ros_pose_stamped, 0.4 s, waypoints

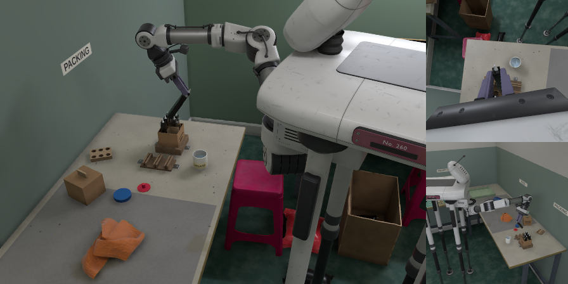R 699 -173 283, -38 -29 -88, -62 79 0, 16. Base. Camera -57 791 915, 45 -68 -57, -84 -54 -2
pose: {position: {x: 0.6992, y: -0.1729, z: 0.2830}, orientation: {x: 0.317, y: -0.916, z: 0.079, w: 0.232}}
gripper: {position: 0.0160}
base: {forward: 0.0000, left: 0.0000, turn_left: 0.000}

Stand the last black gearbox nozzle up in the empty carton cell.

pose: {position: {x: 0.7222, y: -0.1595, z: 0.2872}, orientation: {x: 0.485, y: -0.805, z: 0.179, w: 0.292}}
gripper: {position: 0.0000}
